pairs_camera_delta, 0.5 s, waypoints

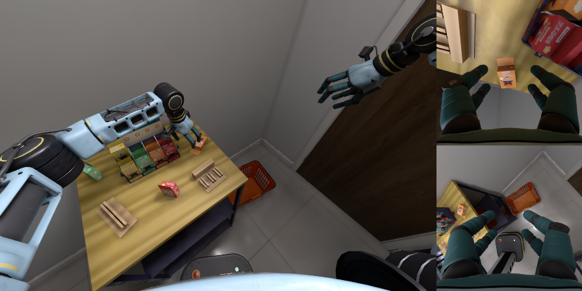R 365 -155 501, -29 29 91, 94 24 22, 44, tips 19 -30 131, 19 30 132, -19 30 131, -19 -30 131. L -128 -28 639, 8 52 85, -85 -41 33, 68, tips 19 42 131, 19 -42 131, -19 -42 131, -19 42 131. Base. Camera 575, 0 -64 -77

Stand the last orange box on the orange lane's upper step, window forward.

R: position x=-1 y=+0 z=+0 grip=+1 thumb thumb_x=+0 thumb_y=-1 thumb_z=+0 index index_x=+0 index_y=+1 index_z=+0 middle middle_x=+0 middle_y=+0 middle_z=+0 ring ring_x=+0 ring_y=-1 ring_z=+0 | L: position x=+20 y=+12 z=+40 rotation rx=+3.5 ry=-2.5 rz=-7.1 grip=+1 thumb thumb_x=+0 thumb_y=+0 thumb_z=+0 index index_x=+0 index_y=-1 index_z=+0 middle middle_x=+0 middle_y=+0 middle_z=+0 ring ring_x=+0 ring_y=+0 ring_z=+0 | base forward=+0 left=+0 turn_left=+0.0
